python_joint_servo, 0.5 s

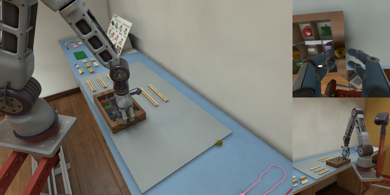R joints 70 20 133 0 28 69, 434 -367 843, 0 1 -100, -76 -65 0, 35, tips 19 -25 147, 18 25 147, -18 25 147, -18 -25 147. Torso joints 345. Base. Camera -75 -573 1402, 76 15 -63, 19 -98 0
arm.servo_j([1.230, 0.349, 2.314, -0.002, 0.486, 1.206])
arm.gripper.move(0.035)
arm.move_thumb(0.019, -0.025, 0.147)
arm.move_index(0.018, 0.025, 0.147)
arm.move_middle(-0.018, 0.025, 0.147)
arm.move_ring(-0.018, -0.025, 0.147)
torso.move(0.345)
base.move(0.000, 0.000, 0.000)

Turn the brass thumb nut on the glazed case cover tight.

arm.servo_j([1.255, 0.376, 2.261, 0.005, 0.516, 0.027])
arm.gripper.move(0.034)
arm.move_ring(-0.018, -0.024, 0.146)
